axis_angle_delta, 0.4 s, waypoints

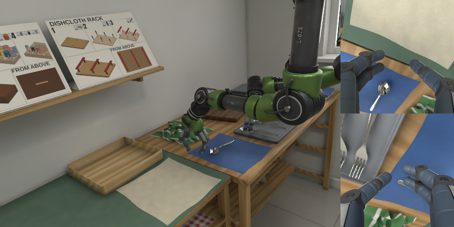R 460 -138 73, 12 9 -99, -56 83 0, 17, tips 0 -18 145, 12 17 146, -12 17 147. L 495 210 104, 0 0 -100, 94 34 0, 39, tips 0 29 145, 12 -28 147, -12 -28 147. Base. Camera -179 923 635, 70 -62 -35, -69 -71 -12

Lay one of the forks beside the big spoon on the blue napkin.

right position: -3.8 -6.4 -1.9; rotation: 0.00 0.03 -1.00 30.7; gripper: 1.7; thumb: 0.0 0.0 0.0; index: 0.0 0.0 0.0; middle: 0.0 0.0 -0.1
left gripper: 4.0; thumb: 0.0 0.0 0.0; index: 0.0 0.0 0.0; middle: 0.0 0.0 0.0
base: 0.0 0.0 0.0
